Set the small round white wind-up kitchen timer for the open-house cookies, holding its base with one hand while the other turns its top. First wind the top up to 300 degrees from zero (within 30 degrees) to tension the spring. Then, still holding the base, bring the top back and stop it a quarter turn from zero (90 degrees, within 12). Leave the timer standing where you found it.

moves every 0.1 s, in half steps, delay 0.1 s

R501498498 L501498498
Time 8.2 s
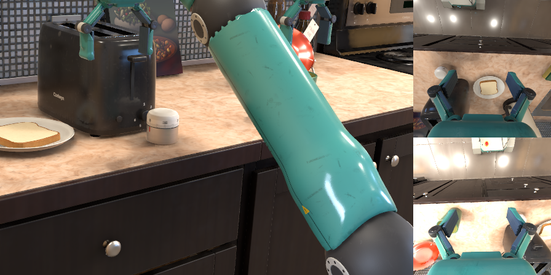C518 R549549558500600500424500434096e608512523 L469550509500600500424500435096e509525459

R497500497499498504500
R491504495499494510500 L502496501
R485510490500490518500 L503498503
R479514485499486528500 L506500505
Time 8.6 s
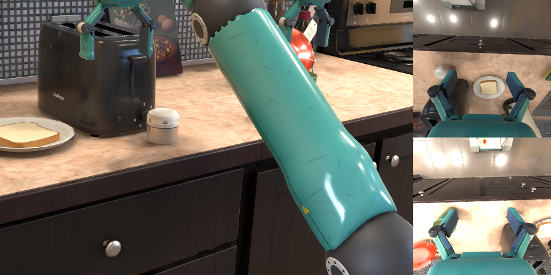C518 R548550557495600499427496432096e610512523 L469550509500600500424500435096e509525459

R475516483500486534500 L509500508502498501500
R472518484500488537500 L509500511
R469520484500490537500 L511502512
R467520483500492537500 L514504515501498498500
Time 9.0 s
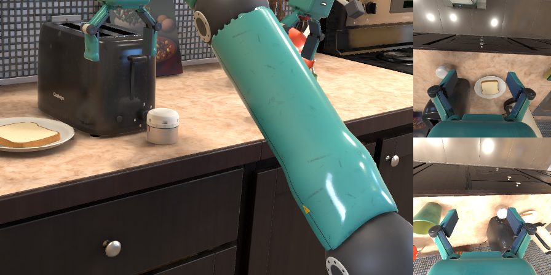C518 R542554554471596498436479426096e619509520 L470551511500600501425500434096e510524459

R466522481500496537500 L516504519503496500500
R467522480501498538500 L517504520502496501500
R466522481504500538500 L519504521502496501500
R465524483504502538500 L520506525502496501500
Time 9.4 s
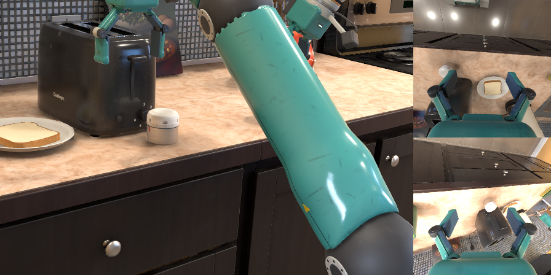C518 R535560550447585498446464423096e628507518 L474552515500600501426501432096e512524460

R460526482506506536500 L522508527504496501500
R460528482510510535500 L523510528504496501500
R459528480514512533500 L523508528503496500500
R456530481515514531500 L525508529503496500500
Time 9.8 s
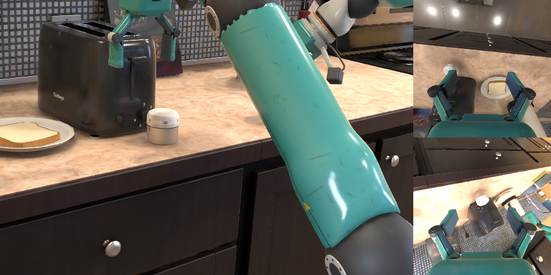C518 R526566547427568506453456424096e632506516 L478555521499600504429502430096e514523461

R459528483515512526500 L522508527502496501500
R469524490517512517500 L517506520502496501500
R475520492516512512500 L514504517
R472518492516512512500 L515504516503498500500
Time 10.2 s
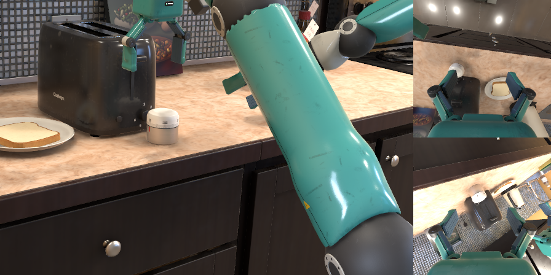C518 R518572544418554520453458423096e628506516 L483557526498600505431502428096e516523463

R465522491521514510500 L519506521503496500500
R461526490526518509500 L522506527504496501500
R464528493530520508500 L524508531503496503500
R466526497533520505500 L523508528502496501500
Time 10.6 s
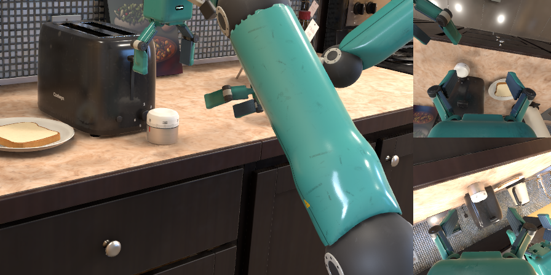C518 R511578543419544538446467422096e617507517 L487559531497600507432503426096e517523465

R469524500533520502500 L525508529503496500500
R472522502533520502500 L525508529503496500500
R474520506531520500500 L523510528502494501500
R477518509531520500500 L523508528503494503500
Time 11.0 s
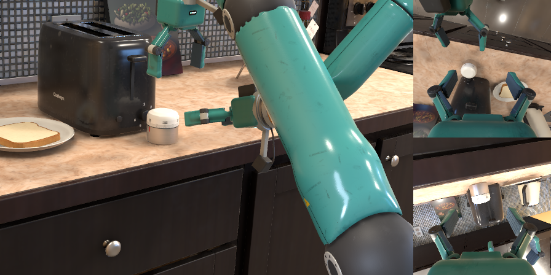C518 R504584543425532558436485425096e599512515 L492561537497600508435504424096e520524469

R481514510527520499500 L519506524
R484510510523518501500 L517504517503498500500
R491506508514512502500 L512502510
R496502505510508501500 L508500507
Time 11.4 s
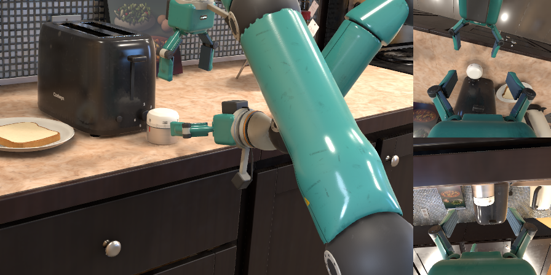C518 R500587545434520572426498433096e584519512 L496563542496599509437505422096e522526472

hold
R500498500
hold
hold
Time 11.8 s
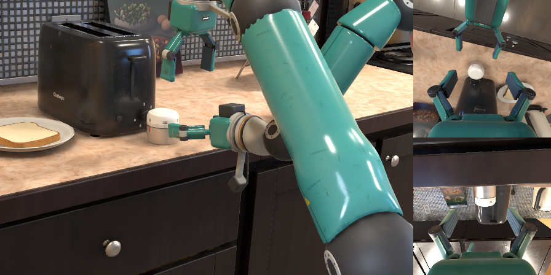C518 R500588546436518574424500435096e581521512 L496563542496599509437505423096e522526472

hold
hold
R501496498
R501494498 L501494498
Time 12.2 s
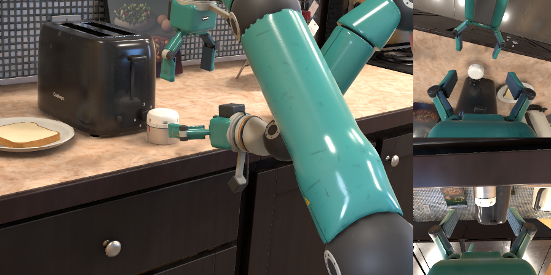C518 R500588546436518574424500435096e581521512 L496563542496599509437505423096e522526472

hold
hold
hold
R490504505500500500486 L501496498501486498500
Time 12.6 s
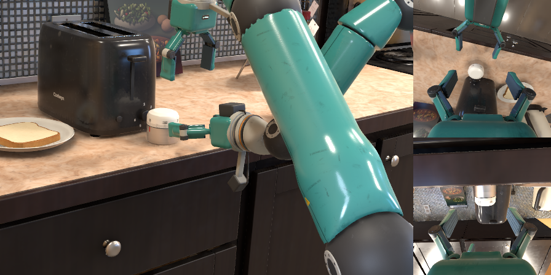C518 R500587546436518574424500435096e581520512 L496563542496599509437505423096e522526472

R481512513 L501496498503470497500
R471520525 L500498500501448496500
R463522534 L500498500502432494500
R457522537 L500498500504424493500
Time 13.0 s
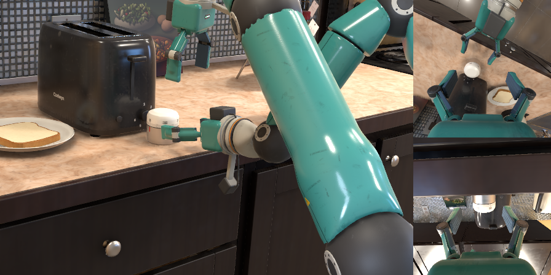C518 R495591550436518574424500435082e578524513 L496563542496599509461507408096e522526472

R457520537497500500500 L501496498504422493500
R463514534 L501496498504420493500
R470510532 L501498498504420493500
R478504523 L501498498504422493500
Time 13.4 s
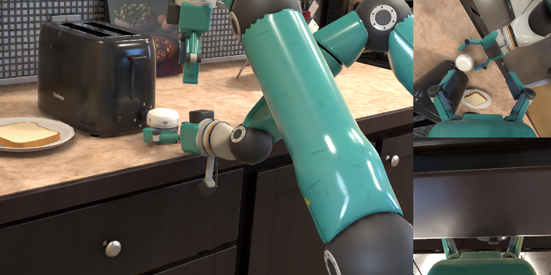C518 R486595558436519574424499435082e573530518 L496563542495599509518510402096e522526472

R485500514500498500469 L501496498504424493500
L501496498504440493500
L501498498503460497500
L501498498501480498500
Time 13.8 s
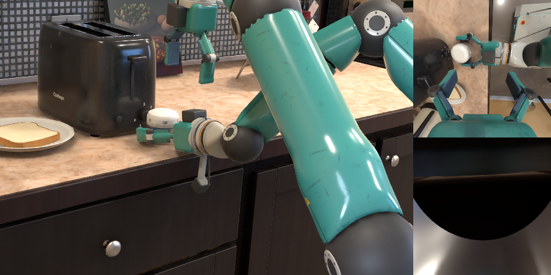C518 R484596561435519574425499434078e572533519 L496563542496599510562510422096e522526472

hold
R500498500 L500496500
L500496500500500500500
hold
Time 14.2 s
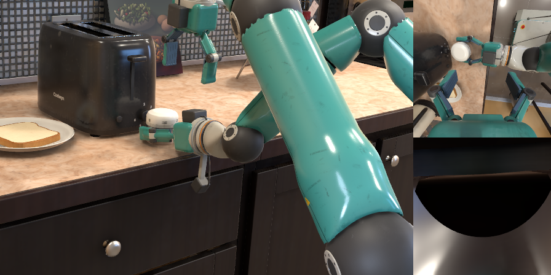C518 R484596561435519574425499434060e572533519 L496563542496599510567510426096e522526472

L501498498
hold
hold
hold
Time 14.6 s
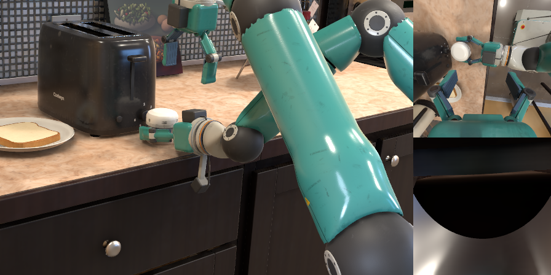C518 R484596561435519574425499434060e572533519 L496563542496599510567510426096e522526472

R501492498 L500498500500494500500
R503486497 L500500500501486498500
R506478490503500500500 L500502500501478498500
R511472478506500502500 L497506500501474498500
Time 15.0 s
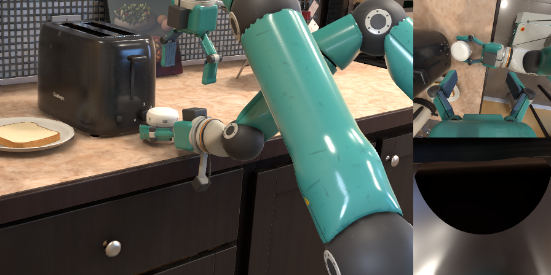C518 R484595560435519574425500434060e572532519 L496563543496599510572510431096e522526472

R517474467507502504500 L493516502501470498500
R521482460507502504500 L489526504501470496500
R522488456509500505500 L488530505501470496500
R521490457509500505500 L490532505501472498500
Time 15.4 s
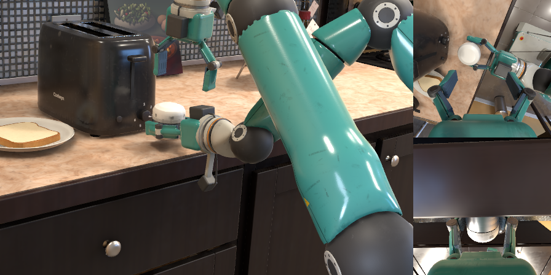C518 R488591553435514575424501435060e573529516 L494568543496599509585508448096e521526472

R517494467507500504500 L492524503501478498500
R511496481 L494514500501486498500
R505496491502500501500 L497506500
L500500500
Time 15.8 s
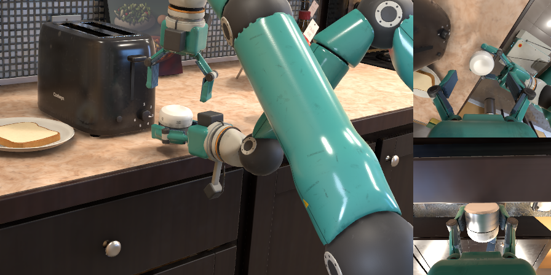C518 R490590547435509575424503435060e573528512 L492573544496599509592507461096e519527472

hold
hold
hold
L502508501500500500486
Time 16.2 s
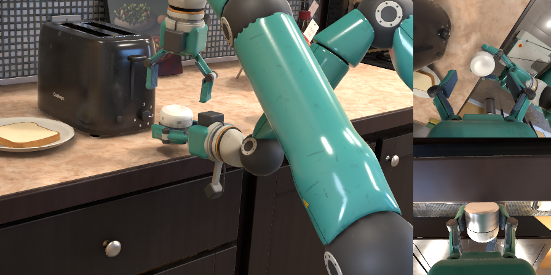C518 R491590547435509575424502435060e573528512 L492573544496599509592508461096e519527472

L502518501
L500528503
L500532503
L502526501
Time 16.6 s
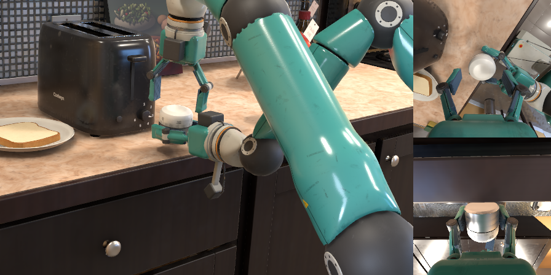C518 R491590547435509575424502435060e573528512 L492578545496599509592507461082e519528472

L500514500
L500504500
hold
hold
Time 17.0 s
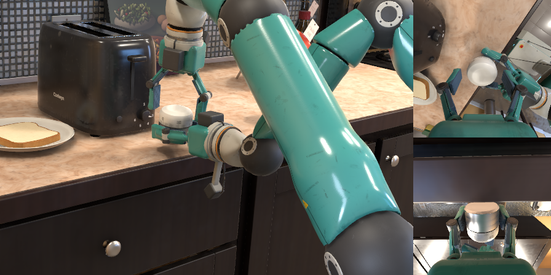C518 R491590547435509575424502435060e573528512 L492581545496599509592507461082e518528472

L501496498502500501469
hold
hold
hold
